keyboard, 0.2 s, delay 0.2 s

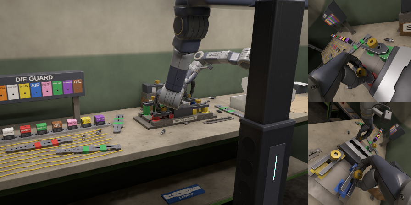R 202 406 1613, 0 100 0, -80 0 -60, 27, tips 15 24 124, 24 66 126, 6 66 126, -10 40 66, -21 39 60. L 51 426 1417, 0 100 0, 100 0 -1, 25, tips 15 -25 125, 24 -65 126, 7 -66 126, -10 -40 66, -21 -39 60. Base. Camera 518, 0 27 96, 100 -1 0

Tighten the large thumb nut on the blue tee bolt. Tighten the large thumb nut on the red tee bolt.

R> d1 s1 e20 x18 thumb 0 4 -2 index 0 -2 -1 middle -1 -3 -1 ring 0 0 -1 little 0 1 -1 L> d1 s1 e21 x17 thumb -1 -2 0 index 0 2 0 middle 0 2 0 ring 0 0 -2 little 0 -1 -2
